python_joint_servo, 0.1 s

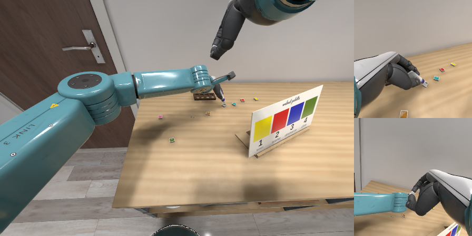R joints 131 33 -73 121 -111 97 -76, 519 -64 1104, 32 30 -90, 94 -23 25, 1, tips 18 35 107, 18 57 108, 6 45 63. L joints 106 -3 -96 63 53 -43 102, 679 -170 875, 8 -62 -78, -100 -7 -4, 6, tips 14 -34 125, 24 -55 126, 6 -55 125. Torso joints 150. Base. Head 3 47. Camera 221 4 1200, 68 3 -73, 5 -100 0
right.servo_j([2.293, 0.568, -1.267, 2.110, -1.941, 1.691, -1.329])
right.gripper.move(0.001)
right.move_thumb(0.018, 0.035, 0.107)
right.move_index(0.018, 0.057, 0.108)
right.move_middle(0.006, 0.045, 0.063)
left.servo_j([1.844, -0.050, -1.668, 1.106, 0.926, -0.749, 1.779])
left.gripper.move(0.006)
left.move_thumb(0.014, -0.034, 0.125)
left.move_index(0.024, -0.055, 0.126)
left.move_middle(0.006, -0.055, 0.125)
torso.move(0.150)
base.move(0.000, 0.000, 0.000)
head.move(0.051, 0.820)

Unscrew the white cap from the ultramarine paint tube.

right.servo_j([2.294, 0.569, -1.266, 2.110, -1.940, 1.692, -1.330])
right.gripper.move(0.000)
right.move_thumb(0.019, 0.050, 0.099)
right.move_index(0.022, 0.041, 0.096)
left.servo_j([1.840, -0.048, -1.663, 1.108, 0.918, -0.751, 1.781])
left.gripper.move(0.000)
left.move_thumb(0.015, -0.038, 0.124)
left.move_index(0.024, -0.053, 0.125)
left.move_middle(0.006, -0.054, 0.125)
